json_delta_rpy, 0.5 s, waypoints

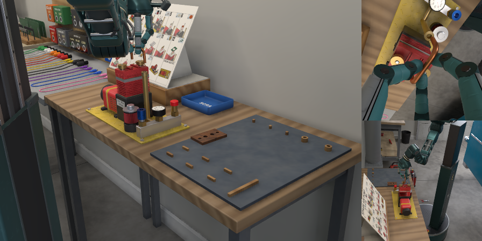R 92 505 236, -4 -6 -100, -77 -63 7, 17, tips 0 -7 152, 19 11 156, -19 11 156. Base. Camera 253 -648 468, -3 93 -38, 100 2 -3

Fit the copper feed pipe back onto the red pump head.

{"arm": {"position": {"x": -4.5, "y": 1.7, "z": -21.2}, "rotation": {"roll": 0.3, "pitch": 0.3, "yaw": 0.4}, "grip": 0.02, "thumb": {"thumb_x": 0.0, "thumb_y": 11.7, "thumb_z": -6.7}, "index": {"index_x": -6.4, "index_y": -4.2, "index_z": -2.3}, "middle": {"middle_x": 6.8, "middle_y": -4.9, "middle_z": -3.0}}, "base": {"forward": 0.1, "left": 0.0, "turn_left": 0.0}}
